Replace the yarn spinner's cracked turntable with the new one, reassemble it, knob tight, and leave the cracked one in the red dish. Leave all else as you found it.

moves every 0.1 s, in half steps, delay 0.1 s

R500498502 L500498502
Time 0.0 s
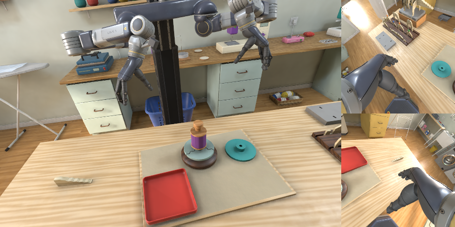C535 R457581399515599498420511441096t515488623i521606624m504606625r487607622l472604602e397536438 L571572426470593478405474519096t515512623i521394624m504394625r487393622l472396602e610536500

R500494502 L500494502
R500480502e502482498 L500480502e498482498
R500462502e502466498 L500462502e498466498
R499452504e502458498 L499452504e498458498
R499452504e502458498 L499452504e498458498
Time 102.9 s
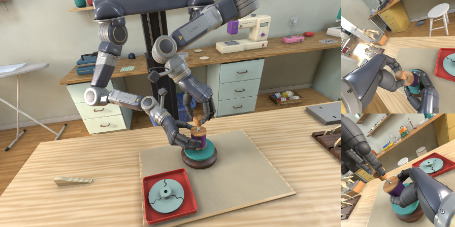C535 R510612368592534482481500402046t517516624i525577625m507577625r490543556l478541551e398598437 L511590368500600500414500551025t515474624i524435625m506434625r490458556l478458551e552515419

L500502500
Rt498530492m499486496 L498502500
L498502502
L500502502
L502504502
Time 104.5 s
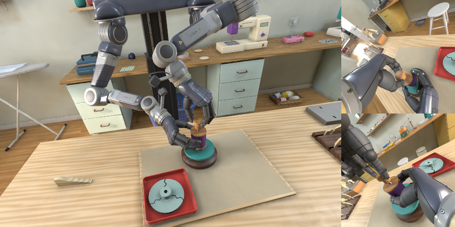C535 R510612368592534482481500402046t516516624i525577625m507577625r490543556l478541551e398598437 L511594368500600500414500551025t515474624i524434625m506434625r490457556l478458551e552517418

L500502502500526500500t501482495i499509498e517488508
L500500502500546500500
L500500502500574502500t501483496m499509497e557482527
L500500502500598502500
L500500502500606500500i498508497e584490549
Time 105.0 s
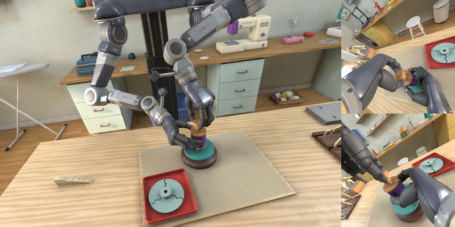C535 R510612368592534482481500402046t516516624i525577625m507577625r490543556l478541551e398598437 L511595368500600500446500584025t515474624i524435625m506434625r490457556l478458551e559514422

L500500502500604500500e578494552
L500500502500590500500m500508497e557494544
L502500502500576500500i499508498e538494533
L500500502500568500500
L500500502500562502500
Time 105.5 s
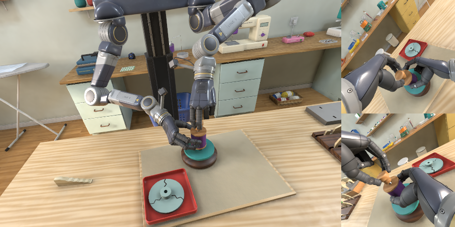C535 R510612368592534482481500402046t516516624i525577625m507577625r490543556l478541551e398598437 L511595368501600500535499594025t515474624i524434625m506433625r490457556l478458551e579512435

L502500500500560502500
L500500500500560500500e535578511
L500500500500560498500
L500500500500566500500
L500500500498574500500
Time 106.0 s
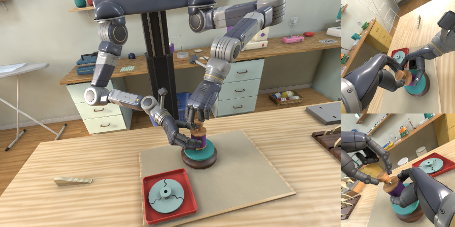C535 R510612368592534482481500402046t516516624i525577625m507577625r490543556l478541551e398598438 L511594368500600501576499565025t515474624i524434625m506434625r490457556l478458551e585527437

L500500500498580500500
L500502500500592498500e451546457
L500502500500604498500
L500500500500610498500e406506433
L500500500500608498500
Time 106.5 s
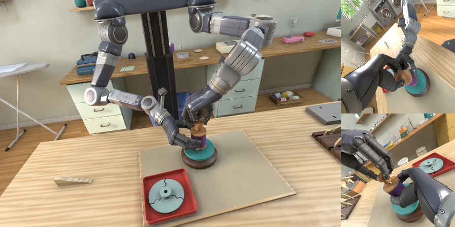C535 R510612368592534482481500402046t516516624i525577625m507577625r490543556l478541551e398598437 L511595368500600500599500485025t516474624i524434625m506434625r490457556l478458551e576542429

L500500500500596498500
L500500502500578498500t500489497i499506498m500506498e400486459
L500500502498546498500t500497499i500502499m500502499
Lt500501500i500499500m500499500
L500498502500492498500t499502500i500497500m500497500
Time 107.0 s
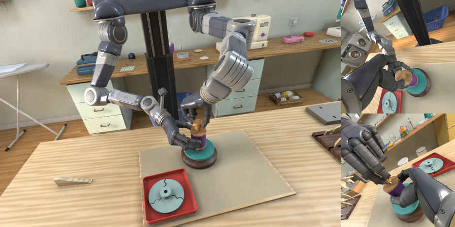C535 R510612368592534482481500402046t516516624i525577625m507577625r490543556l478541551e398598438 L511595368499600500568501426027t517475624i524433625m506433625r490457556l478458551e553540416

L502498500500470498500t499503500i500496500m500496500
L502500500500440498500t499504500i500495500m500495500e569502527
L502500502500414498500r500500503l500501501
L501498504500400500500t499501500r500502506l501502505
L501496504498394502500r501504505l500502504e597502565
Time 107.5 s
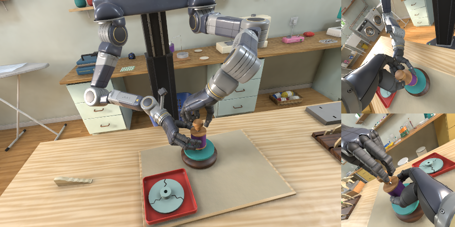C535 R510612368592534482481500402046t516516624i525577625m507577625r490543556l478541551e398598437 L511595368501600501595499470037t516480624i524428625m506428625r490457558l478459551e566541422

L500496502498394502500r500502505l501502506e581480563
L500498502498398500500r500499503e560448550
L498500502498412500500r500499503l501501504e534432533
L498500502500426502500r500500502
L500500502500432502500e491416505
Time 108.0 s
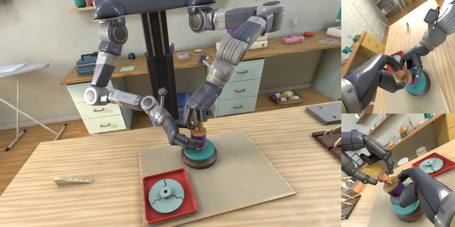C535 R510612368592534482481500402046t516516624i525577625m506577625r490543556l478541551e398598438 L511594368501600500582499557037t515479624i524427625m506427625r490459565l479461559e585532436

L500500502500436500500r500501501
L498498502500440500500e471430492
L498498502500440502500e479474489
L498500502500438502500e490514485
L500498500500426500500e487548472
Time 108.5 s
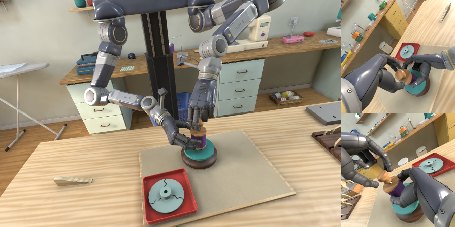C535 R510612368592534482481500402046t516516624i525577625m506577625r490543556l478541551e398598437 L511595368500600500536500593037t515479624i524427625m506427625r490460566l479461559e581514436

L500498500500412500500
L500498500498400500500
L498498500498394500500
L498498500500396500500e414512447
L500500500502400500500t500498500i500501500m500501500
